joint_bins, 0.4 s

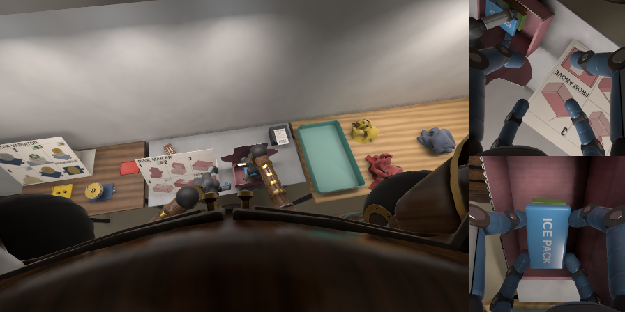R joints -2 -12 -11 92 -2 -80 53, 414 -138 99, 0 0 -100, 77 -64 0, 79, tips 0 -49 178, 51 1 178, 2 49 178, -50 -1 178. L joints -50 -42 5 130 -2 -62 38, 305 79 278, 37 -26 -89, -90 12 -41, 92, tips 0 56 179, 55 0 179, 0 -56 179, -55 0 179. Torso joints 743. Base. Camera 88 -2 1182, 37 -2 -93, -6 -100 0

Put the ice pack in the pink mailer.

128 132 128 112 129 140 128 83 128 128 128 128 128 128 128 128 128 128 128 128 128 128 128 128 128 128 128 120 128 128 128 128 128 128 128 128 128 128 128 128 128 128 128 128
